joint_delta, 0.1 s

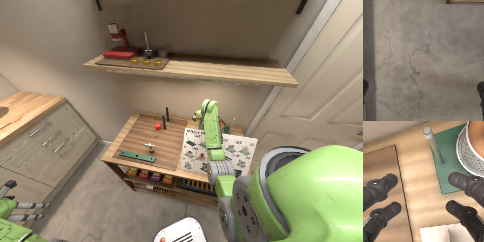R joints 18 1 49 67 147 106 -95, 621 -374 1060, 47 -15 -87, -67 -71 -24, 54, tips 18 -35 146, 18 35 147, -18 34 147, -18 -35 146. L joints 50 -5 61 66 136 140 140, 420 538 1077, 27 7 -96, -49 -85 -19, 126, tips 18 74 147, 18 -74 147, -18 -74 147, -18 74 147. Torso joints 831. Base. Head -21 46. Camera 106 -30 1680, 65 -25 -72, -36 -93 0

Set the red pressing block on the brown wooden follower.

R499501499498499499501501i500500500m500500500r500500500 L499502499499500499501500 B534552458
